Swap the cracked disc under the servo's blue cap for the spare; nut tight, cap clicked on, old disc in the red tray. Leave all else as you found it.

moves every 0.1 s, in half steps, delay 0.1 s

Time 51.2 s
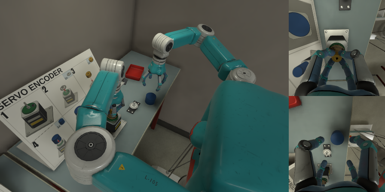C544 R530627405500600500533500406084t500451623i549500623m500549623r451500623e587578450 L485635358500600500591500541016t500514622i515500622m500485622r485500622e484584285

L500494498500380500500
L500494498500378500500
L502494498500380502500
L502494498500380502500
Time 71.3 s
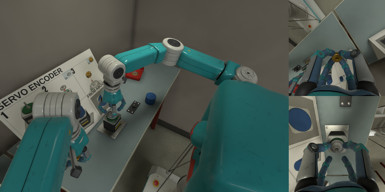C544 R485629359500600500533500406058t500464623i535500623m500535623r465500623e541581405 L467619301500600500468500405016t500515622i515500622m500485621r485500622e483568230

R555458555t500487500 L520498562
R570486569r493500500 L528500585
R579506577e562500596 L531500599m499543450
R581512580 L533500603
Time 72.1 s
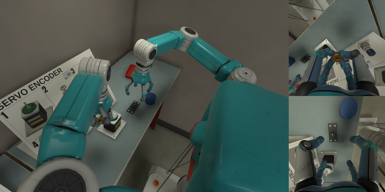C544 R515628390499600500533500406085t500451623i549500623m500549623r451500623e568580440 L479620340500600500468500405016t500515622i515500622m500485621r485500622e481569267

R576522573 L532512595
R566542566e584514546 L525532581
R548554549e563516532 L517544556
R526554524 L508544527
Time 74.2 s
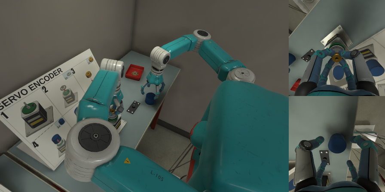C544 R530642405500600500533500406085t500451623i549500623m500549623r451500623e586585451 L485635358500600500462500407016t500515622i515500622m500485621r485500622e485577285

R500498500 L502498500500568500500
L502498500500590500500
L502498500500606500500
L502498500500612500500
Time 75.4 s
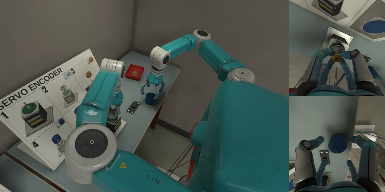C544 R530642405500600500533500406085t500451623i549500623m500549623r451500623e586585451 L485635358500600500450500587016t500515622i515500622m500485621r485500622e484581285

L502498498500614498500
L502498498500616500500
L502498498500616500500
L502498498498614500500
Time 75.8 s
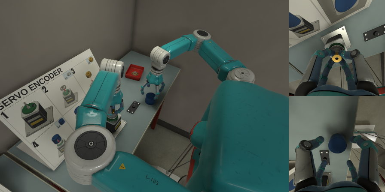C544 R530642405500600500533500406085t500451623i549500623m500549623r451500623e586585451 L485635358500600500532500595016t500515622i515500622m500485621r485500622e484583285

L502498498498612500500
L500498498500614500500
L500498498500614500500
L500498498500614500500
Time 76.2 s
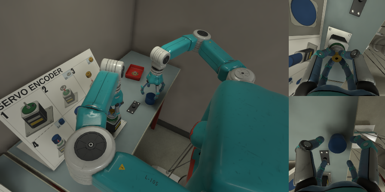C544 R530642405500600500533500406085t500451623i549500623m500549623r451500623e586585451 L485635358500600500587500549016t500515622i515500622m500485621r485500622e484583285

L500498498500614500500
L500498498500614500500
L500498498500616502500t499467474i456500450m499543450r544500446
L500498498500616502500
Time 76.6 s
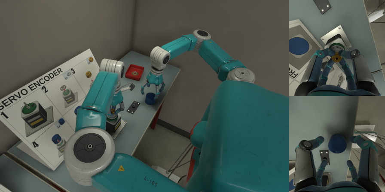C544 R530642405500600500533500406085t500451623i549500623m500549623r451500623e586585451 L485635358501600500591500459016t500515622i515500622m500485621r485500622e484585285

L500498498500614500500
L500498500498614500500
L500498500500606500500m499543451
L502498498500568500500t499467473m499543450
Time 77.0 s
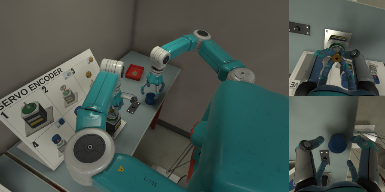C544 R530642405500600500533500406085t500451623i549500623m500549623r451500623e586585451 L485635358500600499529499404016t500515622i515500622m500485621r485500622e484585286

Lt499467473m499543450
L502498500500504500500m499543450
Lm499543450
Lt499467473m499543450
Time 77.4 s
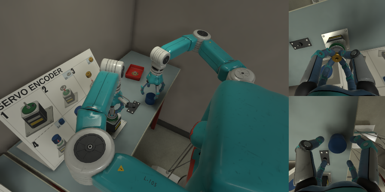C544 R530642405500600500533500406085t500451623i549500623m500549623r451500623e586585451 L485635358500600500510500400016t500515622i515500622m500485621r485500622e484585286

Lt499473482i462500466m499538466r539500463
L502496498500498500500t500490496i484500492m499516492r517500491
L502496498500496500500t500501500i500500501m500500501r500500501
L502496498500492500500t500502500i502500500m500499500r499500500
L502496498500484500500t500503499i503500499m500498499r498500499
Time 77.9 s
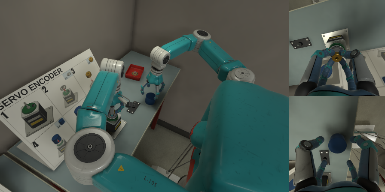C544 R530642405500600500533500406085t500451623i549500623m500549623r451500623e586585451 L485634358500600500513499401021t500517623i517500623m500483623r483500623e484585286

L502498500500468502500t500504499i503500499m500497499r497500499
L500498500502448502500t500506500i506500500m500494500r494500500
L502496498502420500500m500494501
L500496498500398500500m500496501
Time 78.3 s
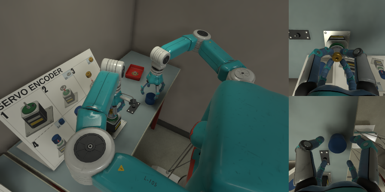C544 R530642405500600500533500406085t500451623i549500623m500549623r451500623e586585451 L485635358500600500550500413031t500522622i522500622m500478622r478500623e484585285

L502496500500386500500
L502496500500384500500
L502498498500384500500i501500500
L500498500500382502500
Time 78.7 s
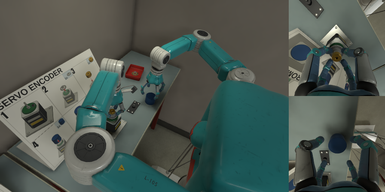C544 R530642405500600500533500406085t500451623i549500623m500549623r451500623e586585451 L485634358501600500598499480034t500524623i523500623m500476623r476500623e484584285

L502498500500384502500
L502496500502384502500
L502496498502384500500
L502496498500384500500
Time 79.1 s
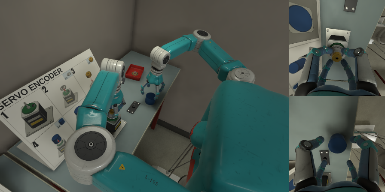C544 R530642405500600500533500406085t500451623i549500623m500549623r451500623e586585451 L485634358500600500580500561034t500524623i524500623m500476623r476500623e484583285

L502498498500382500500
L502498500500382500500
L500498500500382500500
L500496500500382502500
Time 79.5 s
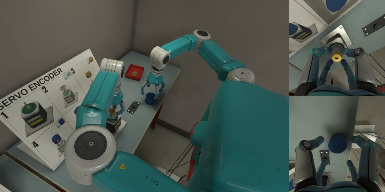C544 R530642405500600500533500406085t500451623i549500623m500549623r451500623e586585451 L485635358501600500516500599034t500524623i524500623m500476623r476500623e484582285

L502496500500384502500
L502496498500384500500
L502498498500384500500
L502498498500382502500
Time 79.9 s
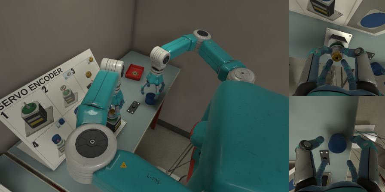C544 R530642405500600500533500406085t500451623i549500623m500549623r451500623e586585451 L485635358501600500428501569034t500524623i524500623m500476623r476500623e484581285

L502496500500384502500
L502496500502382500500
L500498498502384500500
L500498498500384500500
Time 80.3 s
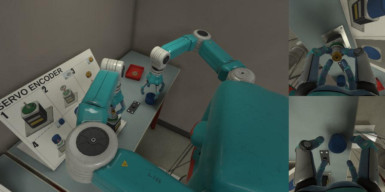C544 R530642405500600500533500406085t500451623i549500623m500549623r451500623e586585451 L485635358500600500400500490034t500524623i524500623m500476623r476500623e484579285

L502496500500382500500
L502496500500382500500
L502496498500384500500
L500496498500392500500
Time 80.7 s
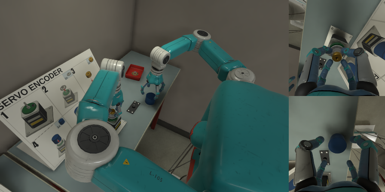C544 R530642405500600500533500406085t500451623i549500623m500549623r451500623e586585451 L485634358500600500443500418034t500524623i524500623m500476623r476500623e485577285

L502498500500430500500
hold
L502498500500496500500
hold
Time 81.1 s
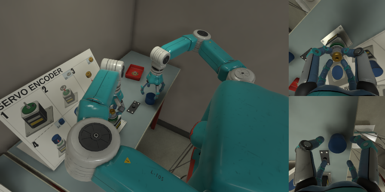C544 R530642405500600500533500406085t500451623i549500623m500549623r451500623e586585451 L485635358500600500471500404034t500524623i524500623m500476623r476500623e485576285

L502496498
Lt500497500i497500500m500504500r504500500
L502496498500502500500t500496500i496500500m500505500r505500500
hold
L500496498500504500500t500496500i496500500m500505500r505500500
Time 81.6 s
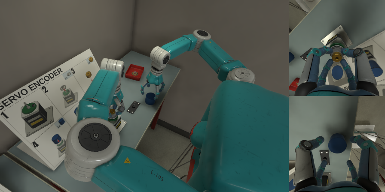C544 R530642405500600500533500406085t500451623i549500623m500549623r451500623e586585451 L485634358500600500470500405028t500521623i522500623m500479623r479500623e485576285

L500498500500506500500t500496500i496500500m500505500r505500500
L502498500500508500500i496500500m500505500r505500500
L502498498500516502500t500496501i496500501m500500499r505500500
L502498498500536502500t500501500i495500500m500499499r500500499
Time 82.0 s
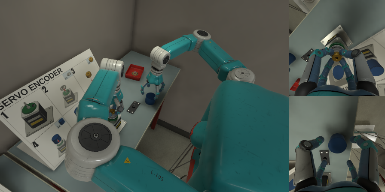C544 R530642405500600500533500406085t500451623i549500623m500549623r451500623e586585451 L485634358500600500465500406021t500518623i518500623m500483624r483500624e485576285

L502498498500558500500t500493497i489500495m500513494r513500494
L502498500500584498500t500478485i469500477m500535476r533500476
L502498500500604500500t500467473i458500457m500545457r545500455
L502496498500614500500t500473479i463500467m500539467r540500465
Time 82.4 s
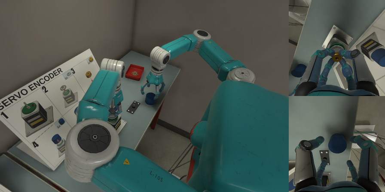C544 R530642405500600500533500406085t500451623i549500623m500549623r451500623e586585451 L485635358500600500431500427018t500516623i516500623m500484622r484500623e485578285

L502496498500616500500t500474481i464500470m500538469r539500467
L502496498500616500500t500473480i463500467m500539466r540500464
L502496498500616500500
L502496498500616500500
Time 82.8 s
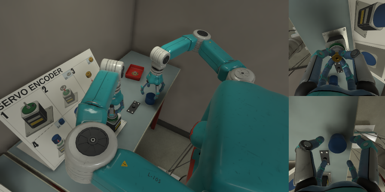C544 R530642405500600500533500406085t500451623i549500623m500549623r451500623e586585451 L485635358500600500401500514017t500515622i515500622m500485622r485500623e484580285

L502496498500616502500t500470475i460500460m500542459r543500457
L502496498500616502500t500467472i458500454m500544453r545500451
L502496498498616500500t500466470i457500451m500545450r545500448
L502496498498616500500
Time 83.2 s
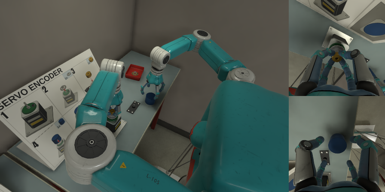C544 R530642405500600500533500406085t500451623i549500623m500549623r451500623e586585451 L485635358500600500446500584016t500515622i515500622m500485622r485500623e484581285

L502496498500616500500
L502496498500616500500
L502496498500616500500
L502496498500616500500
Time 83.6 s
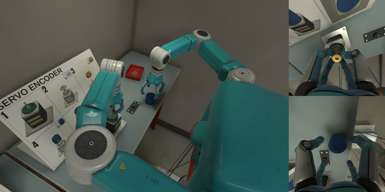C544 R530642405500600500533500406085t500451623i549500623m500549623r451500623e586585451 L485635358500600500517500599016t500515622i515500622m500485622r485500622e484582285

L502496498500618500500t500468472i458500455m500544455r544500452
L502496498500616500500t500472478i462500464m499540464r541500462
L502496498500616500500t500473480i463500467m499539467r539500465
L502496498500616500500t500475482i464499469m499538470r538499467
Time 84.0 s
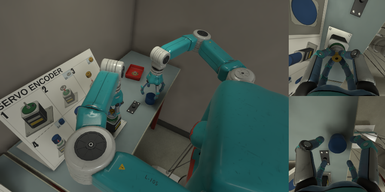C544 R530642405500600500533500406085t500451623i549500623m500549623r451500623e586585451 L485635358500600500591500542017t500515622i515500622m500485622r485500623e484584285

L502496498500616500500m499538469
L502496498500616500500m499538469
L502496498500616500500
L502496498500616500500i464499469m499538469r538499467
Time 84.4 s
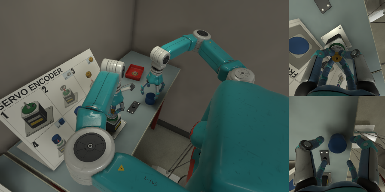C544 R530642405500600500533500406085t500451623i549500623m500549623r451500623e586585451 L485635358500600500591500459017t500515622i515500622m500484622r485500623e484584285

L500496498498616500500i464499469m499538469r538499467
L502496498498616500500t500473480i463499466m499540466r540499464
L502496498500608498500t500470476i460499459m499542459r542499457
L502496498500568498500t500474481i464499468m499538468r539499466
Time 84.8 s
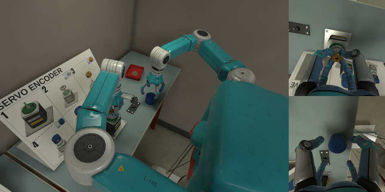C544 R530642405500600500533500406085t500451623i549500623m500549623r451500623e586585451 L485635358500600500529500404017t500515622i515500622m500484622r485500623e484585285

L502496498500526500500t500472478i461499463m499541463r541499460
Lt500475482i464499469m499538469r538499467
Li464499469m499538469r538499467
Lt500480487i471499478m499531479r532499477
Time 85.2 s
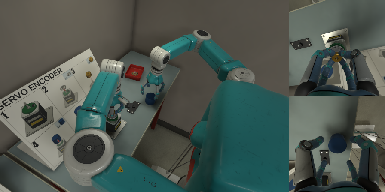C544 R530642405500600500533500406085t500451623i549500623m500549623r451500623e586585451 L485635358500600500509500400017t500515622i515500622m500484622r485500623e483585285

L502496500498498500500t500493496i488500494m500512494r512500494
L502496500500494500500t500501500i501500500m500499500r499500500
L502496498500490500500t500502500i502500500m500498500r498500500
L502498498500486500500t500502500i503500500m500497500r498500500
L502498500500470500500t500503500i503500500m500497500r497500500
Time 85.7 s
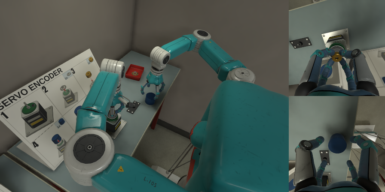C544 R530642405500600500533500406085t500451623i549500623m500549623r451500623e586585451 L485635358500600500514500401022t500517622i518500623m500482623r482500623e484585285

L500498500500448500500t500506500i506500500m500494500r493500499
L500496498500420500500
L502496498500396500500t500504501r496500500
L502496500500386502500
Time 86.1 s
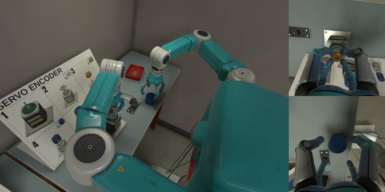C544 R530642405500600500533500406085t500451623i549500623m500549623r451500623e586585451 L485635358500600500557500418033t500523622i522500623m500477623r476500623e484585285

L502496500500384502500
L502498500502384500500
L502498498502382500500
L500498498500382500500
